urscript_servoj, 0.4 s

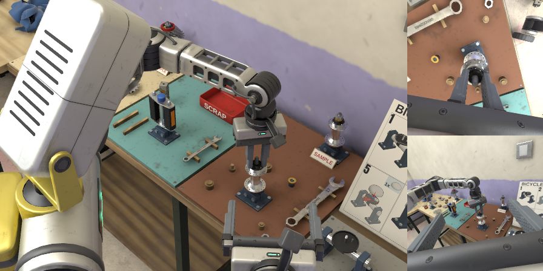R joints 38 44 -6 129 -73 60 -17, 373 -93 391, 25 97 -8, 97 -24 3, 110. L joints 92 57 -94 100 -89 88 -47, 451 280 128, 0 0 -100, -100 0 0, 22. Torso joints 397. Base. Camera 187 -624 1035, 11 74 -66, 99 -16 -1
servoj([0.6649, 0.7614, -0.1076, 2.2505, -1.2773, 1.0458, -0.3000]) # right
rq_move(0) # right
servoj([1.6074, 1.0014, -1.6358, 1.7512, -1.5526, 1.5354, -0.8252]) # left
rq_move(203) # left
set_torso([0.397])
set_base([0.000, 0.000, 0.0000])

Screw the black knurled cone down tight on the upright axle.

servoj([1.6060, 1.0014, -1.6343, 1.7512, -1.5543, 1.5366, -0.8805]) # left
rq_move(172) # left
set_base([0.000, 0.000, -0.0001])
